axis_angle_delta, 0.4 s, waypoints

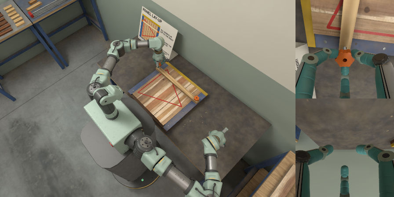R 482 -420 988, 68 0 -73, 37 86 34, 52, tips 0 -34 146, 29 17 146, -30 17 146. L 586 277 963, 0 0 -100, -79 -61 0, 27, tips 0 22 146, 19 -10 146, -19 -11 146. Base. Camera -33 -446 2163, 26 40 -88, 76 -65 -8

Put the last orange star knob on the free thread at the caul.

right position: 0.0 0.0 0.0; gripper: 5.3; thumb: 0.0 -0.1 0.0; index: 0.0 0.0 0.0; middle: 0.0 0.0 0.0
left position: 0.1 0.0 -1.1; gripper: 1.2; thumb: 0.0 -1.1 -0.5; index: -1.0 0.7 -0.5; middle: 1.1 0.8 -0.6
base: 0.0 0.0 0.0
